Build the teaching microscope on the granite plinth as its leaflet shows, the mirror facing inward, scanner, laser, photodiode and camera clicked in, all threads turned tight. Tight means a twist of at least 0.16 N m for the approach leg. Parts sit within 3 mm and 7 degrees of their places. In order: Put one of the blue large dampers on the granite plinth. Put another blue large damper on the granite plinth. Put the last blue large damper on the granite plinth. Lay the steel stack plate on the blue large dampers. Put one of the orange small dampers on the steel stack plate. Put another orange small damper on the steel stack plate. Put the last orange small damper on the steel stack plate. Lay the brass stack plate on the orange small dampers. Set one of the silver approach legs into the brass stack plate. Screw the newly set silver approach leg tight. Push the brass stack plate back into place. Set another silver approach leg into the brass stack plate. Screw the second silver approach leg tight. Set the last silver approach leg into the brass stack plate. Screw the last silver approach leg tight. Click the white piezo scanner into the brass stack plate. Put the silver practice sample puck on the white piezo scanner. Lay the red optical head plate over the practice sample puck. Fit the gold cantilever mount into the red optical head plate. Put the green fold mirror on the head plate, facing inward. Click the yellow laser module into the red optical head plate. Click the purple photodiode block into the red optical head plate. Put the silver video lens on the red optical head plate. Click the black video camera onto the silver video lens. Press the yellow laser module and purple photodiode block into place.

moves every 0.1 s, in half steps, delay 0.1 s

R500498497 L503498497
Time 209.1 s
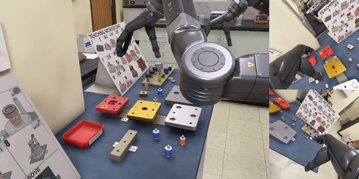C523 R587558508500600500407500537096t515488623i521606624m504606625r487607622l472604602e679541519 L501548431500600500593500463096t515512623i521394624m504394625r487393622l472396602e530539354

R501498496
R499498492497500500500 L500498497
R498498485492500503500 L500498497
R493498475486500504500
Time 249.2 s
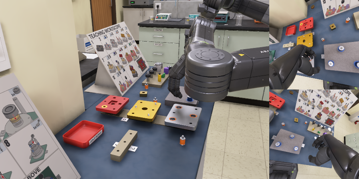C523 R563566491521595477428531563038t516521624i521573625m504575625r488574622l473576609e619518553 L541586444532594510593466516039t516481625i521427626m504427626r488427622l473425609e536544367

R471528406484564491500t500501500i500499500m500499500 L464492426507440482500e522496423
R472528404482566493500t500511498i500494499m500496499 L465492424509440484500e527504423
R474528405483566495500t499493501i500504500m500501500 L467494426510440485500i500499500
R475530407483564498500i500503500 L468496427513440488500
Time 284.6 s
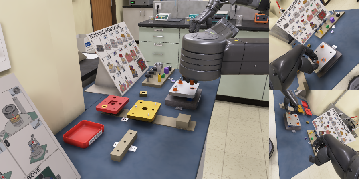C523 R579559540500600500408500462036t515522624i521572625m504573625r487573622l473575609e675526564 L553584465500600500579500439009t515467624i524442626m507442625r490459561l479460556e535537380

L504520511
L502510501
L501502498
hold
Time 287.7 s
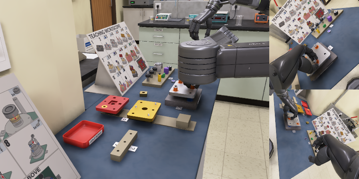C523 R579559540500600500408500462036t515522624i521572625m504573625r487573622l473575609e675526564 L555592469500600500580500441015t515469624i524439626m507439625r490459561l479460556e535542385

L501458498t500505500m500493500e498470499
L503454497500502500500t500503500r500500502l500500502
L503462497500502500500r500500502l500500502
L500478497500502500500
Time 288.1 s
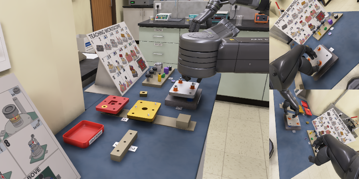C523 R579559540500600500408500462036t515522624i521572625m504573625r487573622l473575609e675526564 L555584469500600500580500439029t515475624i524431626m507431625r490459564l479461558e535537384

Lr500500502
Lr500501501
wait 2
Lt500504501i500495501m500498501r500500501
Lt500515502i499483502m499489502r500502512l501502506
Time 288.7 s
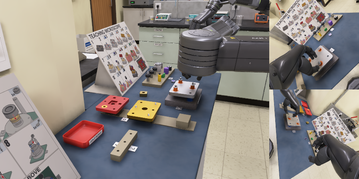C523 R579559540500600500408500462036t515522624i521572625m504573625r487573622l473575609e675526564 L555582469500600500579500439030t515475624i524431626m507431625r490460566l478461559e535536384

Lt500528501i498471500m499476502r498488541l501500526
Lt501532499i497471498m498470500r497454554l497477546
Lt501524497i498481497m498476499r496436542l492442539
Li499490497m498484497r499444516l492437518
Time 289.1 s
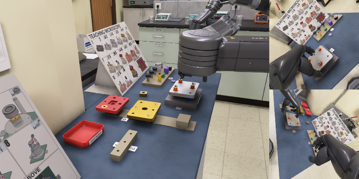C523 R579559540500600500408500462036t515522624i521572625m504573625r487573622l473575609e675526564 L555582469500600500579500439087t515505625i522400626m505404627r488437616l478453597e535536384

Lm499493499r501474500l496460500
Lm500497499r501489498l500485495
R500498494501502498500 L498496496t499498501i500502501m500503500r500501499l501507503
R489502482501510496500 L489488488500490497500t499492501i500506500m500509500r500508500l501510504
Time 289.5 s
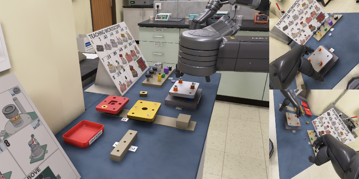C523 R579559540500600500407500462036t515522624i521572625m504573625r487573622l473575609e675526564 L555582469500600500579500439096t516512623i521398625m504394625r488395622l472400605e535536384

R475508468502522494500 L476482479498478493500t500489501i500510500m500512500r500512500l500511504
R457516446501536490500e447448496 L457486465495460488500t500486501i500510499m500512500r500512500l500511501
R444522430501548487500e418424487 L440494453493448483500i500510500m500512500r500512500l500510500
R437524421500556484500 L431500445494440479500i500511500m500512500r500512500
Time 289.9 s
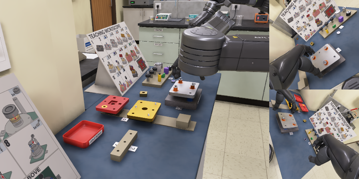C523 R573562532506600500402506481036t515522624i521572625m504573625r487573622l473575609e668520564 L548580464507600498590493457076t515499626i521409625m504407625r488408621l473417610e535535381

R434526418499560483500 L431504442496438478500t500497498i500512500m500512500r500512500l499507499
R434526418496562483500 L431504442498438477500t500493499i500511500m500512500r500512500l499503500
R434526418495564485500e368438435 L432502444501438480500t500490500i500510500m500511500r500505500l500503500e503504460
R436526418492564485500e372452425 L434504442504438480500t500488500i500505500m500505500r500505500e506504457
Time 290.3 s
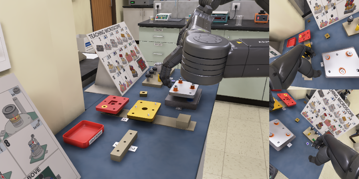C523 R559568515518598493405519524036t515522624i521572625m504573625r487573622l473575609e643503557 L534581452523597504597477501055t515492624i521423626m504422625r488423622l472424609e535537373

R436526418491562486500e380470422 L434502439506438481500t500488500i500504500m500504500r500503500
R437526421489562488500e388488421 L435504441509438481500t501489499i500507499m500504499
R437528421488562489500e397502420 L435504441511438481500t500499500i500501500m500501500
R438526422487562491500e408512423 L437504442513438482500t500499500i500500499m500501500
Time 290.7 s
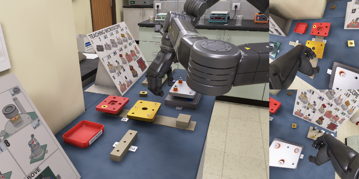C523 R545574497521595477428531562036t515522624i521572625m504573625r487573622l473575609e617496540 L520582440532592522582461542034t516478624i521430625m504428625r488427622l473425609e537538364

R439526420485562492500e416526426 L438504440513438485500i500497500m500499500
R439526420484562494500e422548440 L438506440516438488500
R441528422483560495500 L441512443518440489500
R441528425481562497500 L447518451516446490500
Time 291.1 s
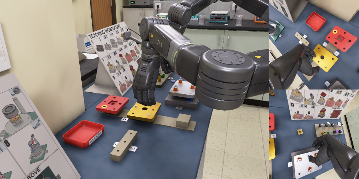C523 R531580479512590459464543583036t515522624i521572625m504573625r487573622l473575609e599501524 L506584428526585546551447568036t515479624i521428625m504428625r488427622l473425609e540541354

R442528423482562500500 L460528460514454493500
R442528423482562503500 L477528475510470498500
R445526423483560504500e455564439 L491524489504486501500
R451522431485552505500e464574453 L498514499502496501500
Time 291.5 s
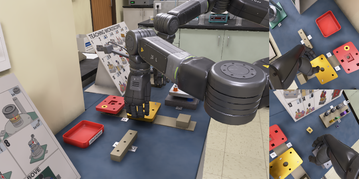C523 R517586462491584446503554584036t515522624i521572625m504573625r487573622l473575609e587512510 L497589421514579560528439574036t515479624i521428625m504428625r488427622l473425609e543545347

R461520445488544505500e473566458
R470514461490532505500e481550464
R481508473495522503500e490540475
R493504486e493524483
